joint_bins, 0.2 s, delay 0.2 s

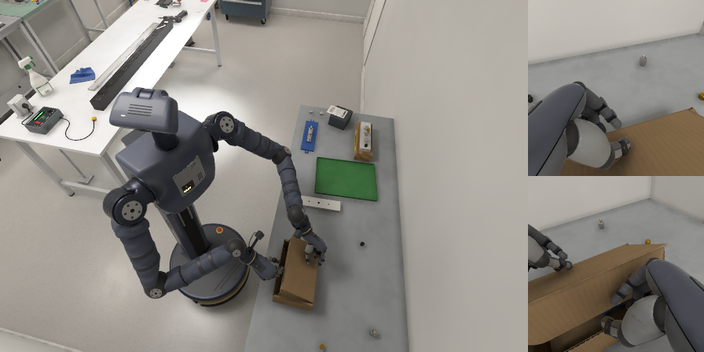R joints 25 21 -56 109 -3 -65 100, 516 24 978, 23 60 -77, 93 -37 0, 8, tips 15 30 124, 15 63 125, 6 44 74, -10 40 66, -21 39 60. L joints 39 35 -56 96 19 -54 92, 622 112 981, 23 -52 -83, -92 -40 0, 5, tips 17 -33 124, 15 -64 125, 7 -43 74, -10 -40 66, -21 -39 59. Torso joints 840. Base. Camera 689 -328 2126, -35 48 -81, 80 60 1

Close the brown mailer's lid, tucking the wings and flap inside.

124 130 128 130 125 129 129 30 128 128 128 128 128 128 128 128 128 128 128 128 128 128 128 127 127 128 127 126 129 128 43 127 129 127 128 128 128 128 128 128 128 128 128 128 128 128 128 128 128 128
